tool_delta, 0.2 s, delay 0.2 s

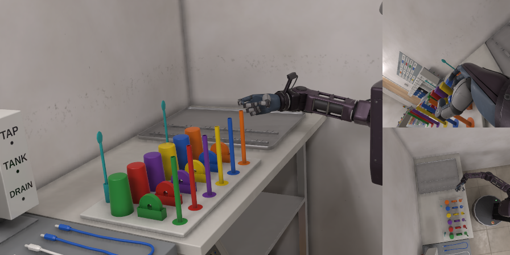R 142 383 1456, -48 -10 -87, -88 5 48, 29, tips 12 11 91, 13 69 91, 5 37 62, -8 34 55, -18 32 49. Base. Camera 555, -3 29 96, 100 9 0

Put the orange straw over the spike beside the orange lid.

R502500499500500500501t500500500i500501500r500500500l500501501 B500500500
